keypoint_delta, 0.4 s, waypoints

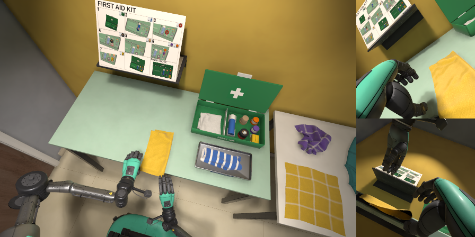R -37 1007 172, -17 18 97, -2 -98 17, 54, tips 15 12 124, 21 81 125, 4 81 125, -13 82 121, -28 84 110. L -152 914 245, 5 89 45, -10 46 -88, 54, tips 15 -13 124, 21 -81 126, 4 -81 125, -13 -82 122, -28 -84 109. Base. Camera 1019, 5 87 48, 100 -5 0

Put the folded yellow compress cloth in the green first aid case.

R502502506495496501494505499t500501500i500501500r500500500l500500500 L482525438511485557516448542t500501500i500500499m500500500r500501500l500500500 B500500500
